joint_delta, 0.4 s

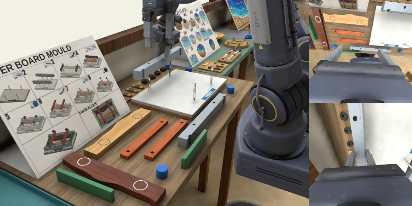R joints -22 39 -11 82 -18 56 112, 564 -124 141, 17 -1 -99, -99 0 -17, 30. L joints -25 15 -2 87 -18 86 25, 422 146 296, 0 0 -100, 0 -100 0, 110. Torso joints 450. Base. Camera 5 892 515, 45 -77 -45, -86 -50 0

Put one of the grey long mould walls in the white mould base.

R501504499505500489501470 B500500500
